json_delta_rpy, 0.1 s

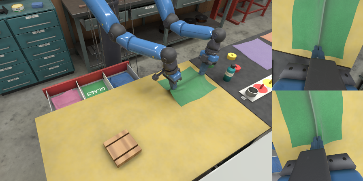R 640 56 867, 7 26 -96, 99 5 9, 2. L 630 271 868, 9 -26 -96, -100 -5 -8, 2. Base. Camera 1138 -458 1564, -60 34 -73, 49 87 0

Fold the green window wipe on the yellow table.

{"right": {"position": {"x": -2.4, "y": -6.1, "z": 21.2}, "rotation": {"roll": -0.1, "pitch": -3.7, "yaw": -0.5}, "grip": 0.00}, "left": {"position": {"x": -0.1, "y": -5.6, "z": 21.4}, "rotation": {"roll": 0.0, "pitch": -3.6, "yaw": -0.4}, "grip": 0.04}}
